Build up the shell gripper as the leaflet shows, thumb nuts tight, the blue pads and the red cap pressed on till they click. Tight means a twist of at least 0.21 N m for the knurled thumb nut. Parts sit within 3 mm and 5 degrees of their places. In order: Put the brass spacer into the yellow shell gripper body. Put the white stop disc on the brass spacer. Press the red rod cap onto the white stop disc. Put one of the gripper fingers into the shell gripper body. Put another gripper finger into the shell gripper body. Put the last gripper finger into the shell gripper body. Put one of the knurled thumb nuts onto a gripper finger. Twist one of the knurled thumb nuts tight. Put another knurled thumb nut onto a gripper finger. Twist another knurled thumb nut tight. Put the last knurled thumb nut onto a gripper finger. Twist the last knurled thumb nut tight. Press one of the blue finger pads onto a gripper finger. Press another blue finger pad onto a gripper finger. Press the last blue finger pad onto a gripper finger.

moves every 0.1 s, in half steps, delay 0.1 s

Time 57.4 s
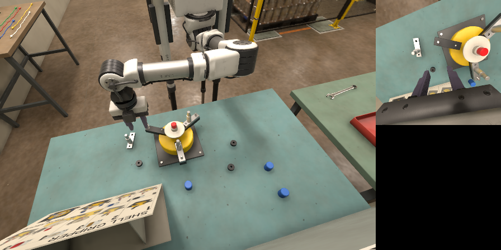C554 R445628346500600501600500509042e535575368

R404560534498572502500e418548473
R421570528498564500500e430548480
R450568517500542500500
R477554508500520500500
R494530501500506502500
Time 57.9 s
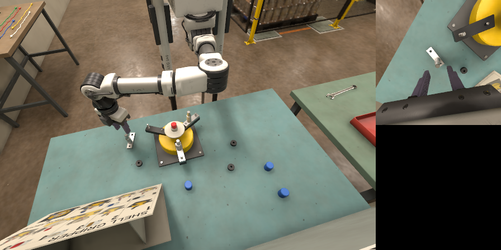C554 R425644353501600500591499458042e515585362

hold
hold
hold
R500516500
R500534500
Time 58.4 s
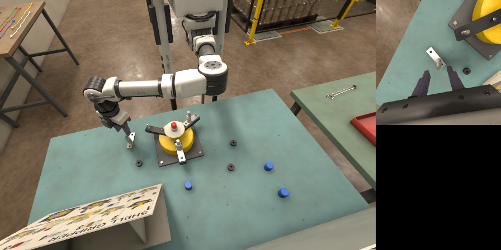C554 R425646353500600500590500457042e515587361

R500546498
R500548498
R500548500
R500548500
R500544500
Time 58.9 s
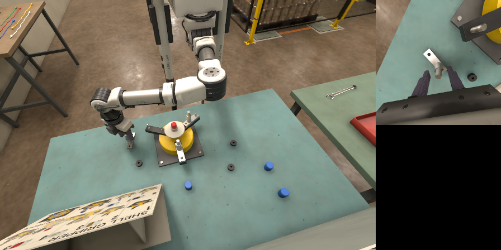C554 R425658353500600500590500457042e515593361

R500538500
R500522500
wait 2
R500500500500500500460
R500500500500500500460
R500500500500500500460
hold
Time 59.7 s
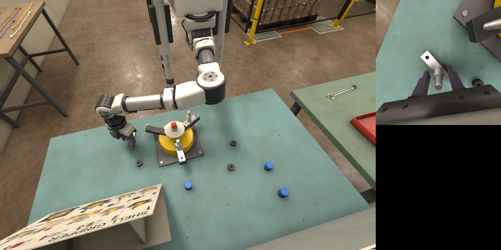C554 R425665353500600500590500457042e514596360

hold
R500500500500500500469
hold
hold
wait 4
R502474500500498500500
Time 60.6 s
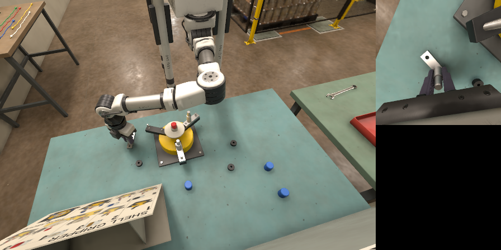C554 R425665353500600500590500457019e514596360

R508444501500492500500
R522412502500466500500
R540398506500440500500
R555402510500424500500
R565418511502418500500e562452519
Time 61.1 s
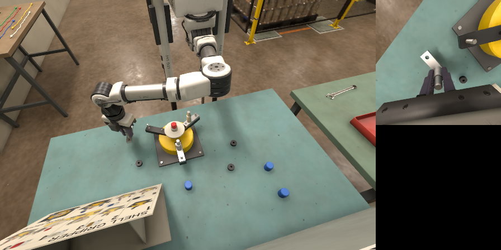C554 R429649353500600500598500478019e519587362

R573434512502414500500e572458524
R579448513502414500500e575462528
R587466515502414500500
R589484516502418498500
R569508512502440498500
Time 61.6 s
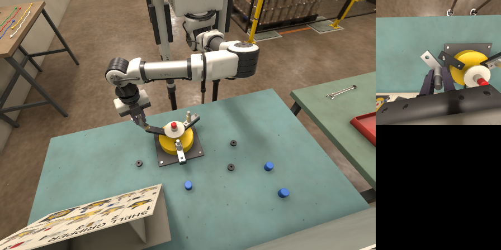C554 R448633357499600500586501552019e539576369

R544526507500466500500
R520524504500486500500
hold
R500500500
hold
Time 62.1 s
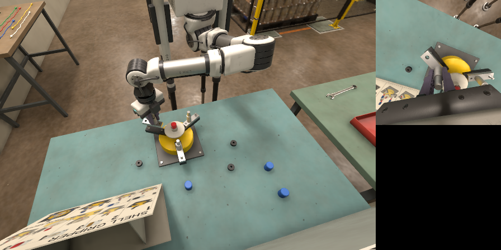C554 R459636359500600500566500575019e549575373

R500500500
R502504500
R502510502
R502514502
R500514500
R500514500
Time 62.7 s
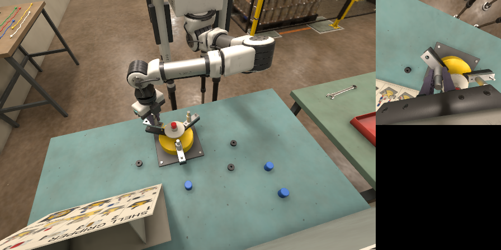C554 R459638359500600500566500575019e549576373

R500516500498500500500
R500524500
R500532500
R500530500
R500520500
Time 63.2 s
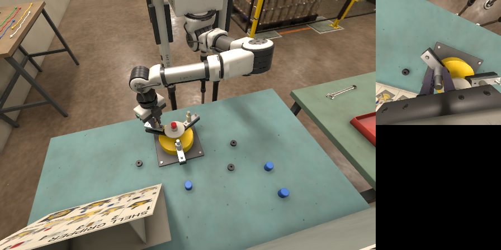C554 R459644359500600500566500575019e549578373

R498508500
hold
R500502500
hold
R500502500500500500515
hold
R500500500
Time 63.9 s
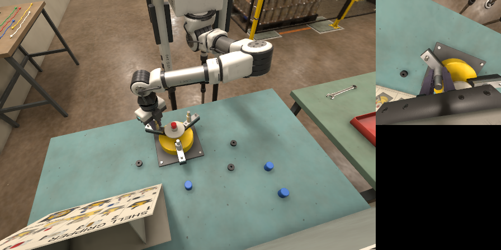C554 R459646359500600500566500575019e548579372

hold
hold
hold
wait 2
R500476500
R500448500
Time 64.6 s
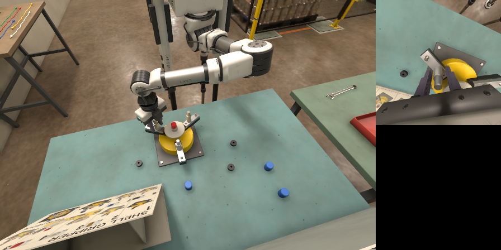C554 R459646359500600500566500575034e548579372

R498420496e497470508
R493410487500500500516
R474426459
R455460429
R447514414
